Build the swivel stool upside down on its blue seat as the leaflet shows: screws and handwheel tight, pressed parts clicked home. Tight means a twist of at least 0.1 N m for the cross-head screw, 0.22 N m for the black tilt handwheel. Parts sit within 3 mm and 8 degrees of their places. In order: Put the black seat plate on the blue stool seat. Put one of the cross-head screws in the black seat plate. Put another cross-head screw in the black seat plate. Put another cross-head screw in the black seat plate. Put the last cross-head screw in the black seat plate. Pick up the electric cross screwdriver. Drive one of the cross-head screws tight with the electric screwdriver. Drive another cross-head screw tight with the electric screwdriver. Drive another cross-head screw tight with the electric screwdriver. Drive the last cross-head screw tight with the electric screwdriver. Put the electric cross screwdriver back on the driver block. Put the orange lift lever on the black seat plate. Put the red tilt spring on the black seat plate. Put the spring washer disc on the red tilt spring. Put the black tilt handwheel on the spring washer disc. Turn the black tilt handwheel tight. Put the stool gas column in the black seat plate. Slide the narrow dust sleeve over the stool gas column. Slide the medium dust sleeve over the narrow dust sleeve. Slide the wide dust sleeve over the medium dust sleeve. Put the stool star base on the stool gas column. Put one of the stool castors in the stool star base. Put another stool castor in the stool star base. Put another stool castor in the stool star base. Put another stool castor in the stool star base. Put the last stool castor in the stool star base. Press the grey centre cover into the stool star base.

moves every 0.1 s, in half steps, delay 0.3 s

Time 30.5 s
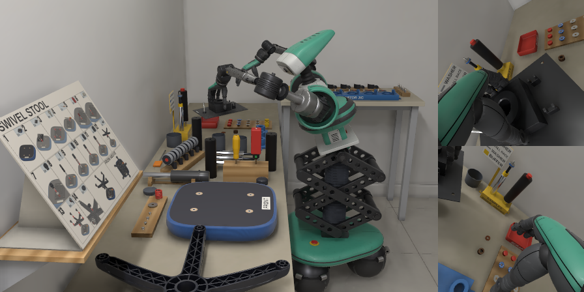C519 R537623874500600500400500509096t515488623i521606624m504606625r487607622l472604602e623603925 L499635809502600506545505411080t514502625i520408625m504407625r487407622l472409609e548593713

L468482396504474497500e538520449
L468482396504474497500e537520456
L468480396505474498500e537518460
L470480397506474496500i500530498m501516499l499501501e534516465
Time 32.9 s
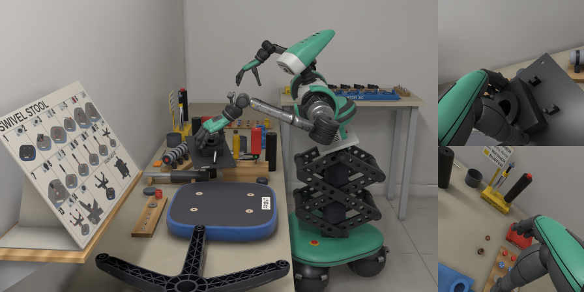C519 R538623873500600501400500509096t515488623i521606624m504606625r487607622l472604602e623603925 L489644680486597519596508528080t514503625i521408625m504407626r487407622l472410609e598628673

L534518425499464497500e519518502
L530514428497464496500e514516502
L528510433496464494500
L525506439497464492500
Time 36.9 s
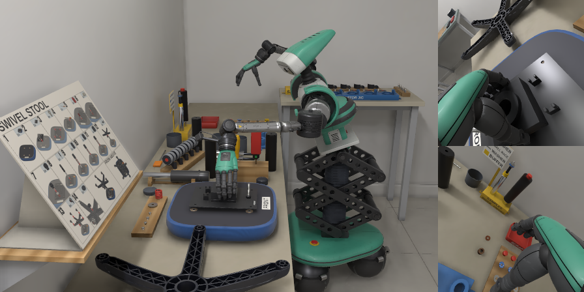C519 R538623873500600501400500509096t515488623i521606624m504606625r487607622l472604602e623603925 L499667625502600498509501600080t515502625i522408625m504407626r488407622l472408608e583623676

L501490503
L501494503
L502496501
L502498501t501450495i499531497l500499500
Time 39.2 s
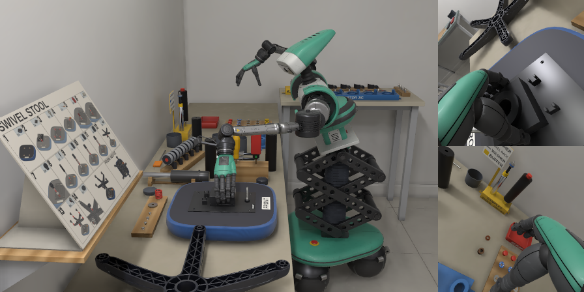C519 R538623873500600501400500509096t515488623i521606624m504606625r487607622l472604602e623603925 L498670624503600497509502600080t516503625i521408625m504407626r488407622l472408608e582623676

hold
L501492503500502500500
L502492501500502500500
L502492501
hold
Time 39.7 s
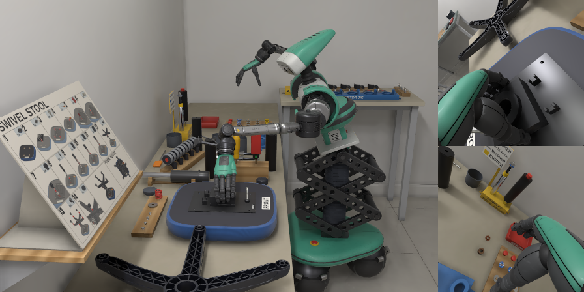C519 R538623873500600501400500509096t515488623i521606624m504606625r487607622l472604602e623603925 L498670625503600498510502599080t516503625i521408625m504407626r488407622l472408608e583623676

hold
L502496501t499475501i499516500m501508499r500504500
L502490501t500499500i500500501m500501500r500500501l500499500
L502476501t500501500i500499500m500499500r500499500
L501458503t500501500i500499500m500498500r500498500l500498499
L501446503t500501501i500498500m500498500r500498500l500498499
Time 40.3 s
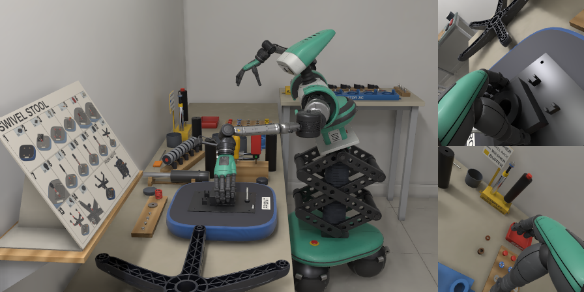C519 R538623873500600501400500509096t515488623i521606624m504606625r487607622l472604602e623603925 L498670625502600497511502599081t516503625i521408625m504407626r488407622l472408608e583623676

L502444501t500502500i500498500m500497500r500497500l500497499
L500454500t500506499i500492500m500489500r500491500l500490495
L500466500t499506499i500492500m500489500r500491500l500490495
L501482498500500500500i500492499r500491499
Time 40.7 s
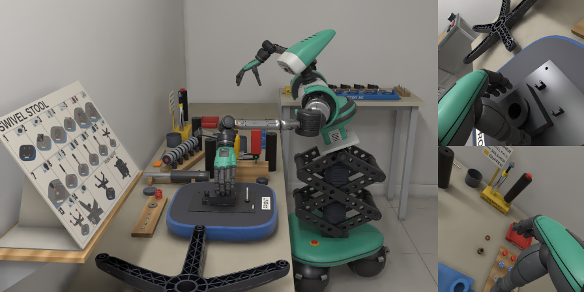C519 R538623874500600500400500509096t515488623i521606624m504606625r487607622l472604602e623603925 L499661625502600497511502599085t516505625i521405626m504405626r488405622l472406607e583622676

hold
L500498500
Lt500501500r500499500
hold
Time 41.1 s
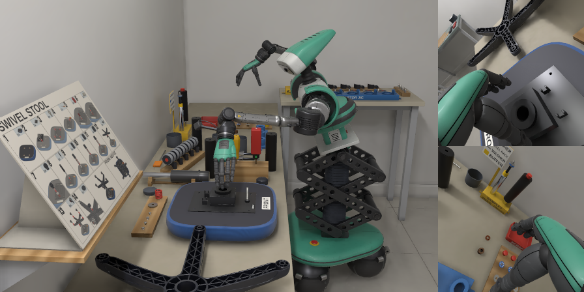C519 R538623874500600500400500509096t515488623i521606624m504606625r487607622l472604602e623603925 L499655625502600498511502599096t515511623i521396625m504394626r488395622l473397603e582621676

hold
L500502500
hold
L501502498
hold
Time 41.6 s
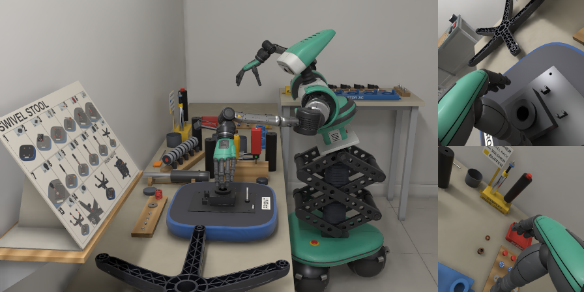C519 R538623874500600500400500509096t515488623i521606624m504606625r487607622l472604602e623603925 L499655625502600498511502599096t515512623i521395624m504394626r487393622l472397603e582621676

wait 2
Lm500501500
Li498500500m500513500r500507501l499500500
Li496500500m500541489r500533498l501517506
Li495500500m501557465r502562474l505548500
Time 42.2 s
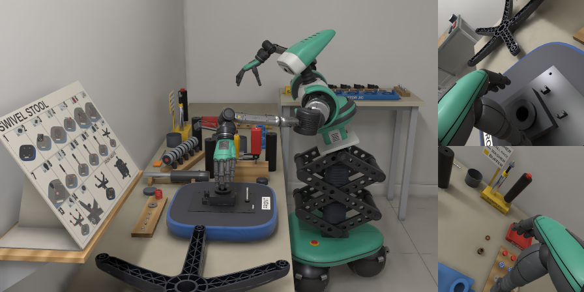C519 R538623874500600500400500509096t515488623i521606624m504606625r487607622l472604602e623603925 L499656624502600498511502599096t515512623i521395624m504394626r487393622l472397603e582621676

Li496500500m502545454r502556453l507562474
Lm502523463r503533451l505545450
Lm501506483r502508471l503516459
Lm500502493l500500481
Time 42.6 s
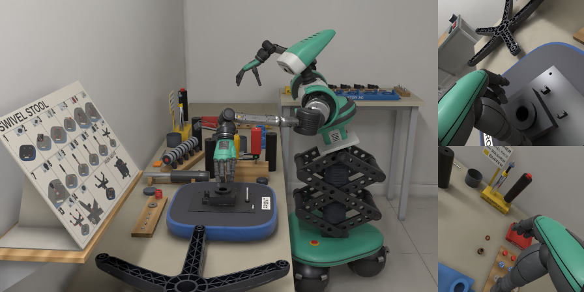C519 R538623874500600500400500509096t515488623i521606624m504606625r487607622l472604602e623603925 L499656624502600498511502599077t515512623i517395624m505444605r487443610l475431610e582621676

Lm500500495l500498495
L497500507500504500500t500496501i500510501r500499496l500499496
L490500520500510500500t500490501i500516501
L483502536500516500500t500489501i500516497
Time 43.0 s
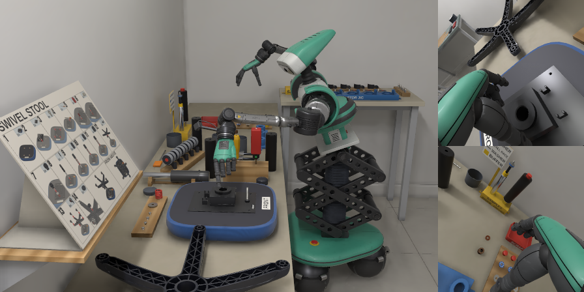C519 R538623874500600500400500509096t515488623i521606624m504606625r487607622l472604602e623603925 L499656624502600498511502599072t515512623i515394624m506456577r490461570l479462563e582621676

L474504554502526501500t500488500i500513489
L465506568502534501500t500490495i501513483
L462506575502536501500t500488488i501511486
L460506578503538499500t501488483i501510493
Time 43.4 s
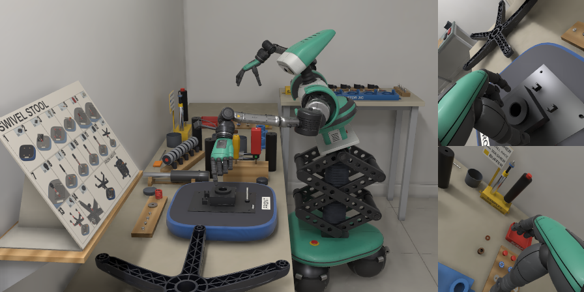C519 R538623874500600500400500509096t515488623i521606624m504606625r487607622l472604602e623603925 L496656630502600497520502598053t515502624i515412623m506456574r490460567l479461560e583622676

L462506579500538500500t501490486i501510498
L463506578500538500500t501489492i500505500
L461504577502538501500t501489497i501505500
L461504577502538501500t501490500i500501500
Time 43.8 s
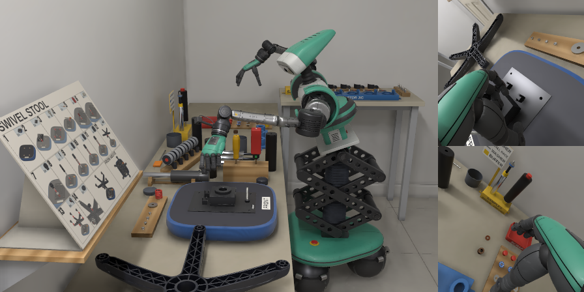C519 R538623874500600501400500509096t515488623i521606624m504606625r487607622l472604602e623603925 L487658646502600498546501589030t516487611i517426608m506456574r490460567l479461560e584622676

L462506579502538501500t500497499i501506498m500500499r500500498l500500499e485490504
L464506576503536499500t499505500i500501500m500500501r500500499l501500500
L466504566502532501500t500501500i500502501m500500501
L472506553502526501500t501498500i500500501l500500501
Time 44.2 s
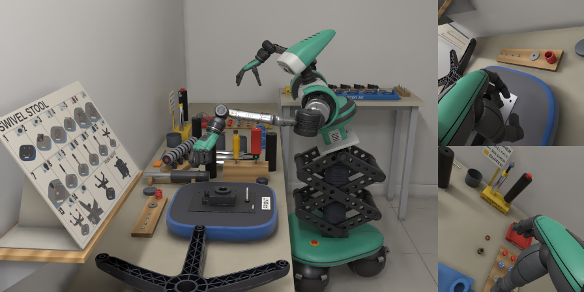C519 R538623874500600501400500509096t515488623i521606624m504606625r487607622l472604602e623603925 L479659663501600497569501572015t517474607i517432608m506456574r490460567l479461560e582622676

L479502539502520501500t501496500
L489500523502512501500t500496500i500501500
L497500510t500491497i501510496m500500498r500500499l500500498
Lt500499500i499500500m500501500r500500501l501500500
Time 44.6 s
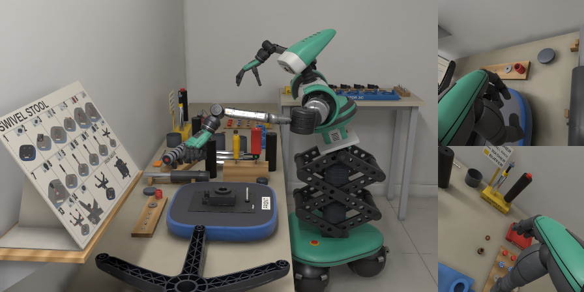C519 R538623874500600500400500509096t515488623i521606624m504606625r487607622l472604602e623603925 L472660676501600498583501555015t517475606i518434608m506456574r490460566l479461560e578621678

Lt500500501i500498500m500501500
Lt500503502m500500501r500500501l500500501
hold
hold
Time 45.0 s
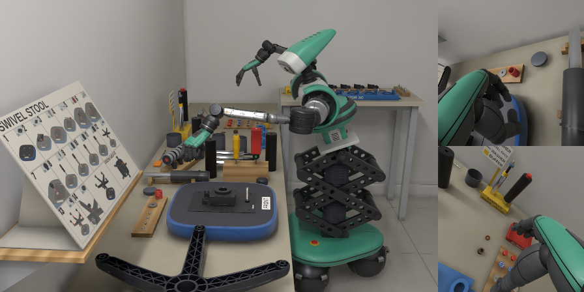C519 R538623874500600500400500509096t515488623i521606624m504606625r487607622l472604602e623603925 L472660678500600499585500552007t518470605i518438607m506457574r490460566l479461559e577621678

L501500498
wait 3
B499502500
B497509500
B494520500
L501500494500500500500 B490530500
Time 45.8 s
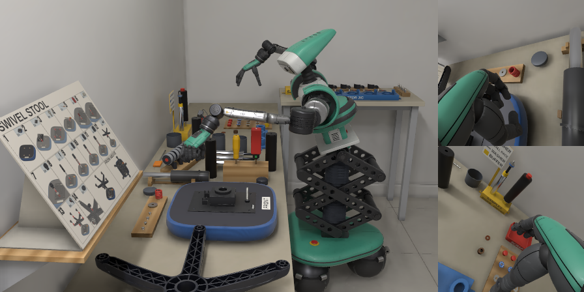C519 R538623874500600500400500509096t515488623i521606624m504606625r487607622l472604602e623603925 L472661678500600499585500552011t517472607i518434607m506457574r490460566l478461560e577621678

L502502492 B487539500
B485545500
B485548500
B484547500
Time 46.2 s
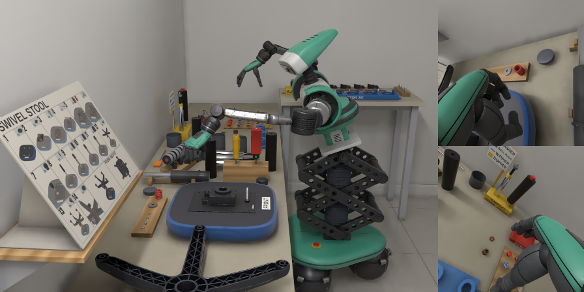C519 R539624867500600500400500509096t515488623i521606624m504606625r487607622l472604602e625603918 L473660671500600498585501552011t517472607i518434607m506457574r490460566l478461560e579621671

B485545500
B487540500
B490533500
B492524500
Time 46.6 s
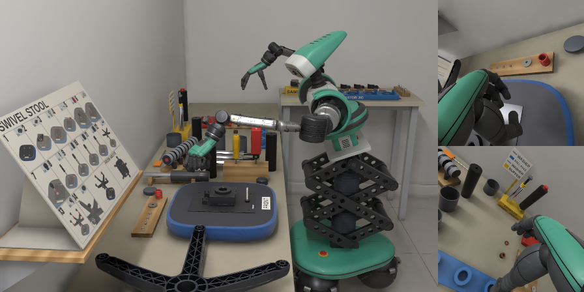C519 R544623845500600501400500509096t515488623i521606624m504606625r487607622l472604602e629603897 L478661650500600498585501552011t517472607i518434607m506457574r490460566l478461560e584621650

B496513500
B499507500
B500512501
B500525500
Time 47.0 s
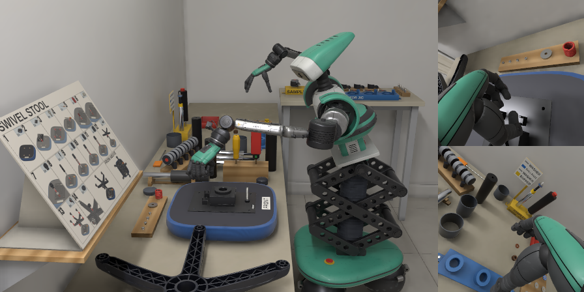C519 R548623830500600501400500509096t515488623i521606624m504606625r487607622l472604602e633603882 L481661634500600499585500552011t517472607i518434607m506457574r490460566l478461560e587621635

B500538500
B500548500
B500554500
B500555500
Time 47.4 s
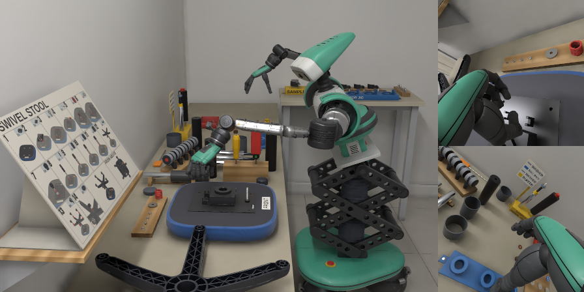C519 R547624826500600500400500509096t515488623i521606624m504606625r487607622l472604602e632603876 L481660630500600498585501552011t517472607i518434607m506457574r490460566l478461560e587621629

B500553500
B500547500
B500538499
B500526500
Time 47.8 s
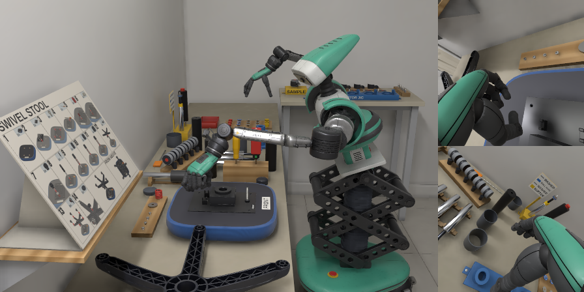C519 R545623802500600501400500509096t515488623i521606624m504606625r487607622l472604602e630603854 L479661607500600498585500553011t517472607i518434607m506457574r490460566l478461560e585621607

B500513500
B501508500
B504515500
B507529500
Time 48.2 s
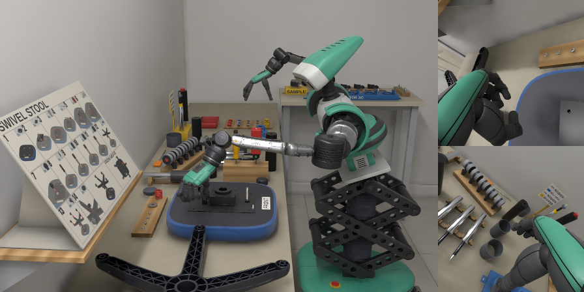C519 R544623785500600501400500509096t515488623i521606624m504606625r487607622l472604602e629603837 L477661589500600499585500552011t517472607i518434607m506457574r490460566l478461560e583621590

B510542500
B513552500
B515557500
B515559499
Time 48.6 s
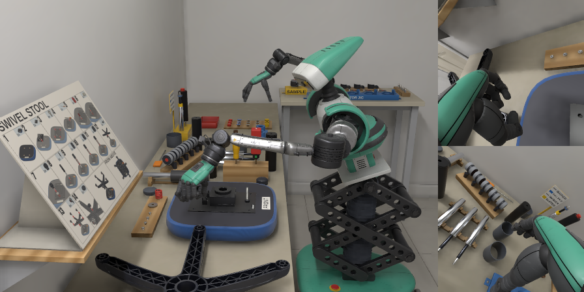C519 R542624780500600500400500509096t515488623i521606624m504606625r487607622l472604602e627603831 L476659585500600498585501552011t517472607i518434607m506457574r490460566l478461560e581621583

B514557499
B512551500
B510542500
B508531500
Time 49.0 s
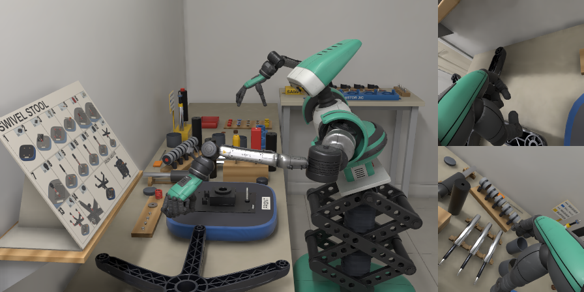C519 R533623756500600500400500509096t515488623i521606624m504606625r487607622l472604602e619603807 L467661560500600498585500552011t517472607i518434607m506457574r490460566l478461560e573621560

B505518500
hold
hold
hold
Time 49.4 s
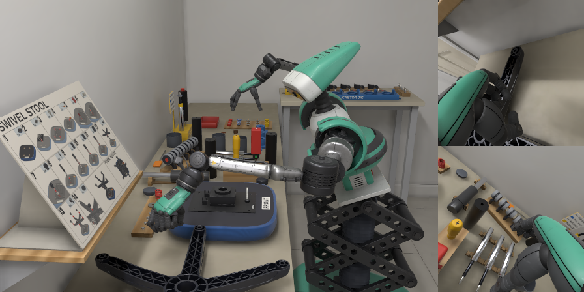C519 R527623737500600501400500509096t515488623i521606624m504606625r487607622l472604602e612603789 L461661542500600499585500552011t517472607i518434607m506457574r490460566l478461560e566621542

hold
hold
hold
hold
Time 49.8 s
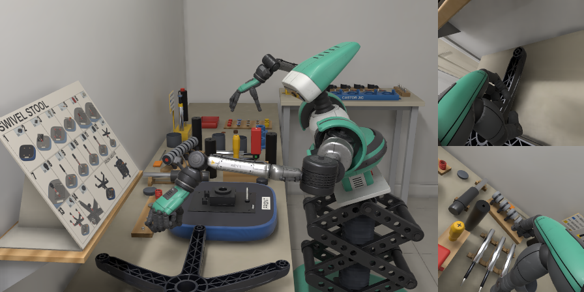C519 R527623737500600500400500509096t515488623i521606624m504606625r487607622l472604602e612603788 L460660541500600498585501552011t517472607i518434607m506457574r490460566l478461560e566621541

hold
L494506513500506500500
L486514529500514500500
L476522550500524500500
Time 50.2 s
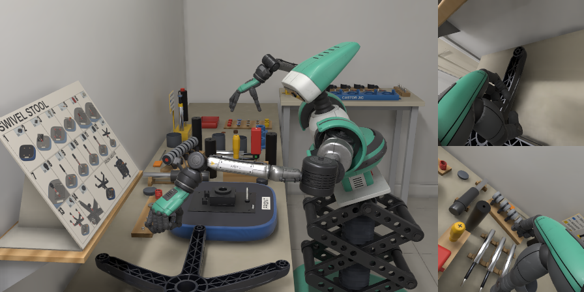C519 R527623736500600501400500509096t515488623i521606624m504606625r487607622l472604602e612603788 L460661541500600498585500552011t517472607i518434607m506457574r490460566l478461560e566621541

L466528566500532500500
L463534573502536501500
L461534577502536501500
L463534578502536501500
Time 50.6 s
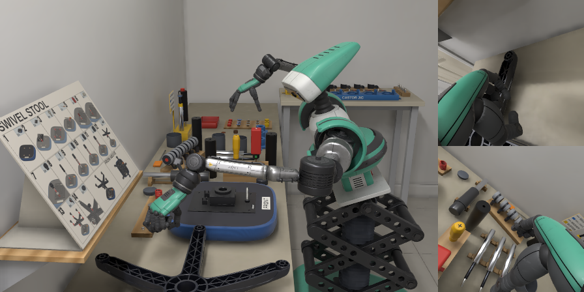C519 R527623736500600501400500509096t515488623i521606624m504606625r487607622l472604602e612603788 L457663547500600498590500544011t517472607i518434607m506457574r490460566l478461560e564621542

L462534579502538501500
L461534577502538501500e458504528
L461536577502538501500e455502534
L461536577499536502500
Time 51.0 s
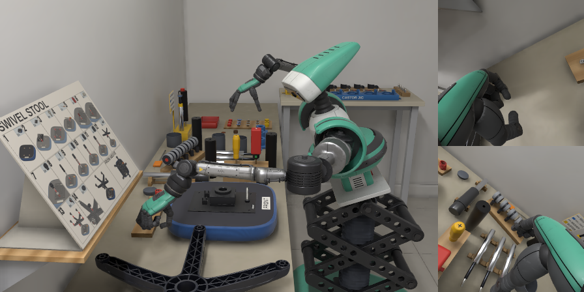C519 R527623736500600501400500509096t515488623i521606624m504606625r487607622l472604602e612603788 L449671563500600499598500518011t517472607i518434607m506457574r490460566l478461560e556622546

L464534576499536502500
L466532570502534501500
L469528560502530501500
L477520544502522501500
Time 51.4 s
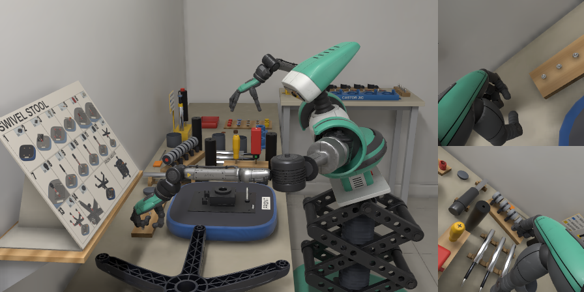C519 R527623736500600501400500509096t515488623i521606624m504606625r487607622l472604602e612602788 L441678580500600499599500489011t517472607i518434607m506457574r490460566l478461560e546623553

L486512529500514500500
L494504513499506502500
L500502504
hold
